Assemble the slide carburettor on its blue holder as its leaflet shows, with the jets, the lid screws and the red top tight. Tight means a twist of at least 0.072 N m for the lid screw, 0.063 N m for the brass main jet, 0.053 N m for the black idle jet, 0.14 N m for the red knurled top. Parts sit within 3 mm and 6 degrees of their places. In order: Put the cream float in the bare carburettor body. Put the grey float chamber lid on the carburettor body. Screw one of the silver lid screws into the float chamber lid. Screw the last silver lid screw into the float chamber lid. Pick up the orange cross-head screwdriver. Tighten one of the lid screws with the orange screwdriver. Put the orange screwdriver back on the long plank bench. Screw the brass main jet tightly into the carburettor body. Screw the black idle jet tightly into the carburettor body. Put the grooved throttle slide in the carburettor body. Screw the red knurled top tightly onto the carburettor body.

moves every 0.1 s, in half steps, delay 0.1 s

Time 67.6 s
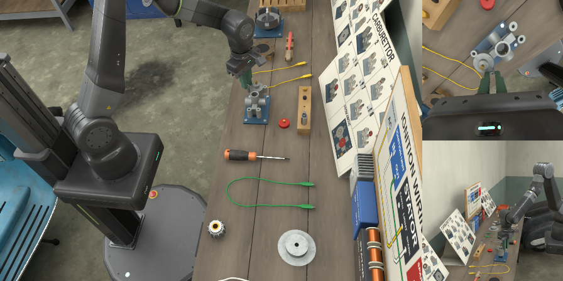C552 R491713459500600500434500425012e431586438

R498498493500384500500
R498498493500384500500
R500498494500384500500
R500498494500384500500
R502498494500384500500
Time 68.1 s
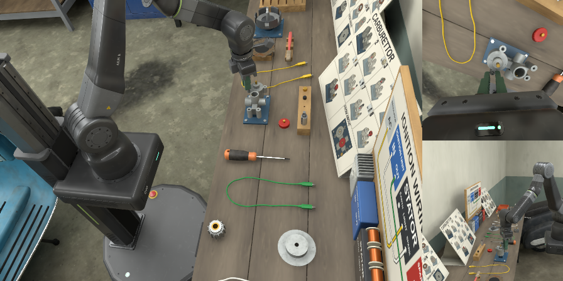C552 R491713458500600500536500407012e431586437

R501500496500384500500
R503500497500382500500
R503498497500390500488
R501498498501432498500
hold
